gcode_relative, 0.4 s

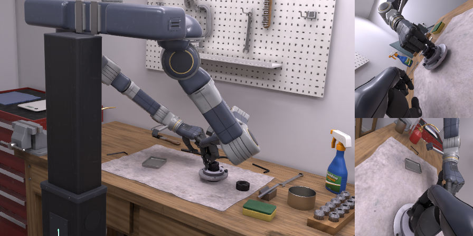R 452 -89 65, 0 0 -100, 21 98 0, 0, tips 21 44 80, 18 45 123, 6 43 74, -10 40 66, -22 39 60. L 570 21 57, 31 -41 -86, 9 91 -41, 8, tips 17 -31 106, 18 -64 107, 7 -44 74, -10 -40 66, -21 -39 59. Base. Camera -932 -956 677, 78 57 -26, 60 -80 4

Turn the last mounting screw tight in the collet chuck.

T1 G91 G1 X-2.0 Y1.3 Z0.1 A0.1 B-0.3 C-45.8 S0.0
T1 M100 (index) -0.1 1.3 -0.1
T2 G91 G1 X0.0 Y0.0 Z0.0 A0.0 B0.0 C0.0 S8.4
